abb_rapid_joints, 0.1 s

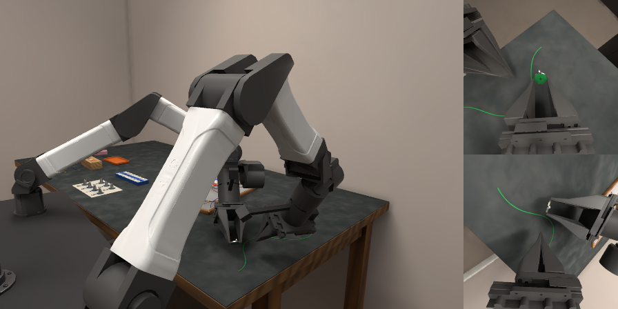R joints 11 39 93 34 57 32, 452 -112 39, 10 58 -81, 26 77 58, 0. L joints 30 62 58 61 50 91, 415 -68 31, -34 -54 -77, -87 48 4, 24. Camera -28 -618 394, 60 77 -23, 79 -61 1
T_ROB_R: MoveAbsJ [10.5,38.7,93.5,33.9,56.7,31.8], vmax, fine, tool0;
T_ROB_R: g_MoveTo 0.0;
T_ROB_L: MoveAbsJ [29.9,62.5,58.5,60.7,50.2,91.2], vmax, fine, tool0;
T_ROB_L: g_MoveTo 24.0;

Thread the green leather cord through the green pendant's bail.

T_ROB_R: MoveAbsJ [10.5,38.7,93.4,34.2,56.8,31.7], vmax, fine, tool0;
T_ROB_R: g_MoveTo 11.6;
T_ROB_L: MoveAbsJ [29.8,61.3,60.9,59.8,50.4,90.9], vmax, fine, tool0;
T_ROB_L: g_MoveTo 22.6;
